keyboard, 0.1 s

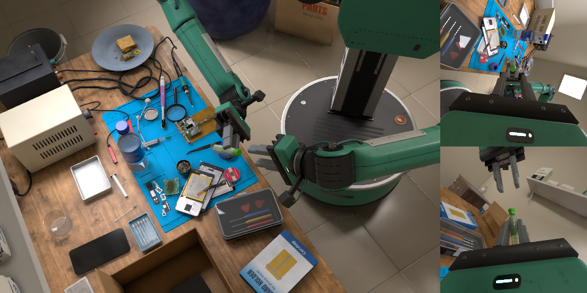R -18 950 548, -7 -31 -95, -51 -81 30, 18. L 46 888 490, -68 57 46, -42 -81 40, 32. Camera 1130, -4 86 50, 100 5 0

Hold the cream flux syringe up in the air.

R> d1 x18
